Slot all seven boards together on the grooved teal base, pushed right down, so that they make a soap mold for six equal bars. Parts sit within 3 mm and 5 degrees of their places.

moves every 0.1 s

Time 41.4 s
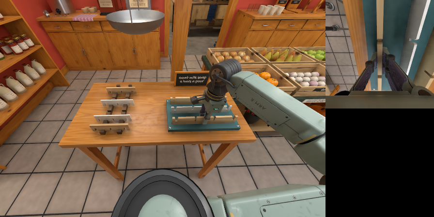C548 R550613332500600500496500600009e591564253 E500548

hold
R500510500500500500518
R500509500
hold
R500499500
R500494499
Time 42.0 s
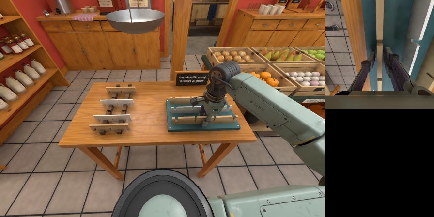C548 R550615332500600500496500600028e591565252 E500548

R499486500
R497472500
R493462500
R479463501
R462472502
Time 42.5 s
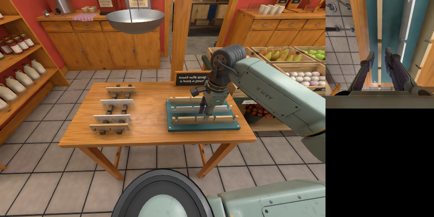C548 R546601332500600501496499600028e590557255 E500548

R450486503
R446495503499500500500
R445499502
R445500502
R444501502
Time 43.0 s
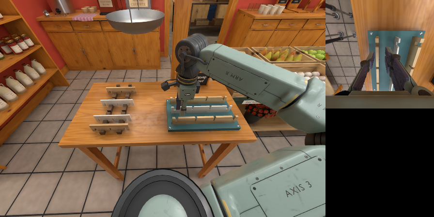C548 R519597333501600500496500600028e583548272 E500548

R445501503
R444500503
R445500502e475499546
R444500502e472502548
R445500503e469500544
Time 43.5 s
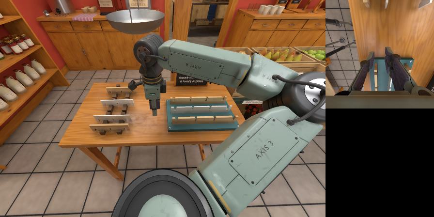C548 R490597334501600500496500600028e570545294 E500548

R445500503e465505545
R445500502e461506543
R446501503
R445500503
R445500502e454502532
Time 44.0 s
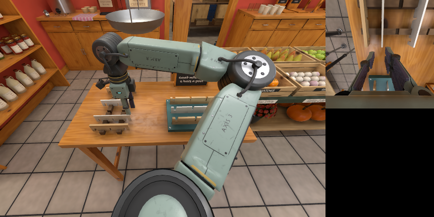C548 R462597335501600499496501600028e549544315 E500548

R446502502e454511532
R457507502e462512524
R467511502
R482512501
R493510500
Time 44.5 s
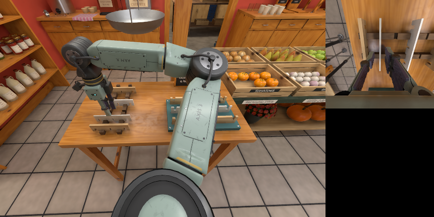C548 R442601336501600499496501600028e531547326 E500548

R500506500
hold
hold
R500500500
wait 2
R500508500
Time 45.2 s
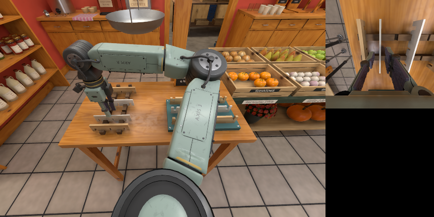C548 R442603336500600500496500600028e531548326 E500548

R500515501
R500520501
R500519500500500500472
R500513500
R500506500
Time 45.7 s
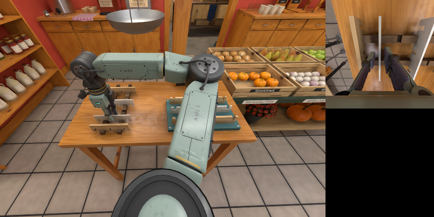C548 R442611336500600500496500600024e531552327 E500548

hold
hold
R500500500
hold
hold
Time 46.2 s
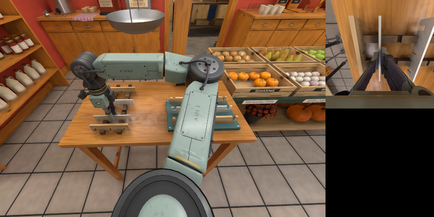C548 R442611336500600500496500600004e532552327 E500548

hold
R500493500
R500484500
R500471500500501500500
R503463500500502500500
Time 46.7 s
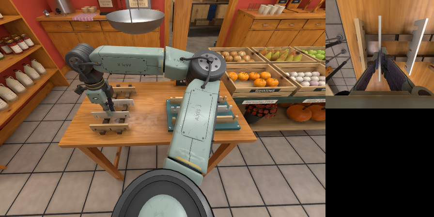C548 R442603336500600500497500600004e531549326 E500548

R517462502500507500500
R532467504500513500500
R544479505500518500500
R548492504500519500500
R549499505499520499500
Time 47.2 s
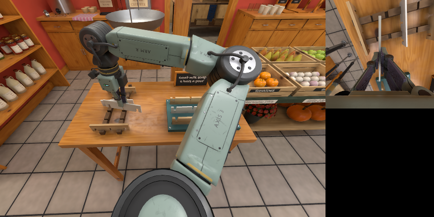C548 R460591338499600500523500597004e545543317 E500548

R549500505499520499500
R548500505500520499500
R548501504500520500500
R549500505500520500500
R549500505500520500500
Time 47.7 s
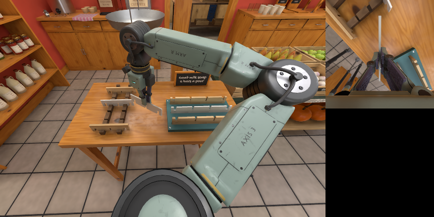C548 R485591341499600500556500583004e564544302 E500548

R549500505500520499500
R550500505499521499500
R549500505499520499500
R548500505500520500500
R549500505500520499500
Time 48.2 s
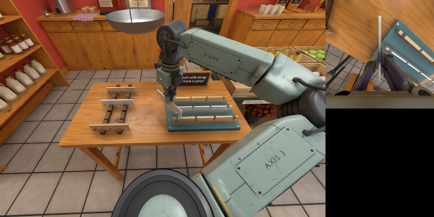C548 R510592343499600500582501558004e576545285 E500548

R550500505500520499500
R549500506500520499500
R549500505500520500500
R548500505500520500500
R548500505500520499500
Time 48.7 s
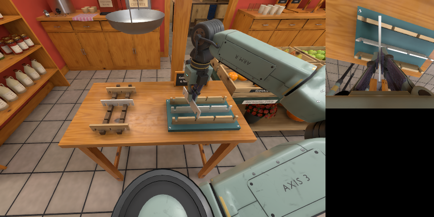C548 R535592346499600499597501526004e582546272 E500548

R551500505500519499500
R552501505500517499500
R547503505500512500500
R538506504500507499500
R524509502
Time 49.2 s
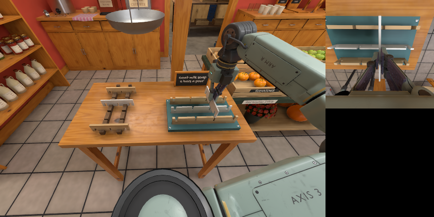C548 R558593349500600499600500503004e585547264 E500548

R510509501
hold
R500502500
hold
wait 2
R499501501
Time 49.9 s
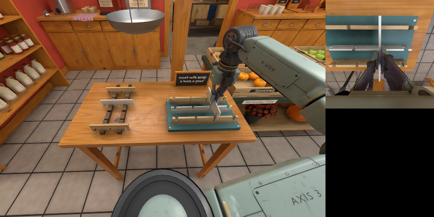C548 R560595349500600499600500504004e586548264 E500548

R499503501501500500500
R499506501
R499506500
R500506500
R500506500
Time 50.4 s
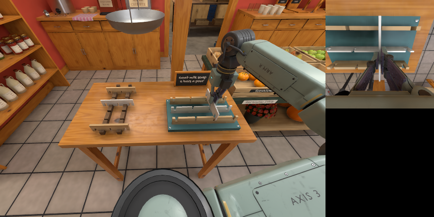C548 R559598349500600500600500504004e586550264 E500548

R500506500
R500505500
R500507501
R500508501
R500509501500500501500
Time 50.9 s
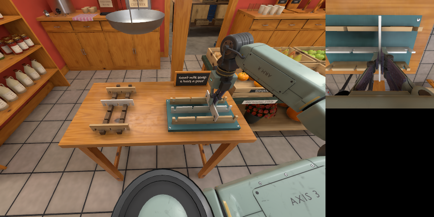C548 R559600349501600500600499504004e586551263 E500548

R500509501
R500509501
R499510501
R499511501
R500511501
